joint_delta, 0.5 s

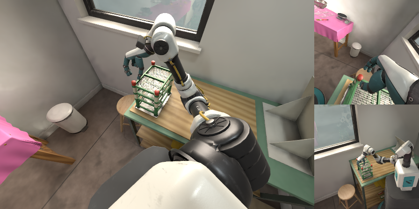R joints 38 40 132 69 -109 29, 444 -235 278, -6 21 -98, 93 36 2, 37, tips 15 21 125, 24 73 125, 6 73 125, -10 40 66, -21 38 58. Torso joints 308. Base. Head -40 52. Camera 79 -53 598, 42 -40 -81, -64 -77 4

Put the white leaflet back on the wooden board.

R516536436526526451499t500501499i500500500m500500500r500500500l500500500 B500500500
